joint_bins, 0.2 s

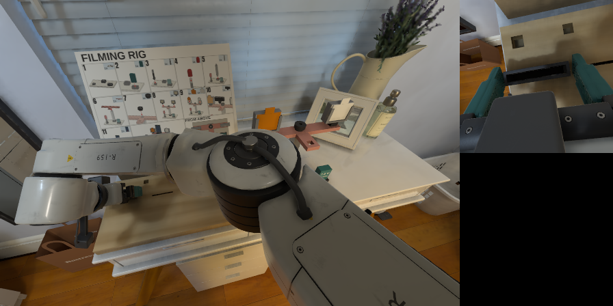R joints -23 84 -98 62 -127 71 -101, 782 535 817, 55 16 -82, 28 -96 0, 93. Torso joints 334. Base. Head 4 44. Camera 524 201 1259, 71 5 -70, 7 -100 0

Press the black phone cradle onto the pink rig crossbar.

128 128 128 128 128 128 128 187 128 128 128 128 128 128
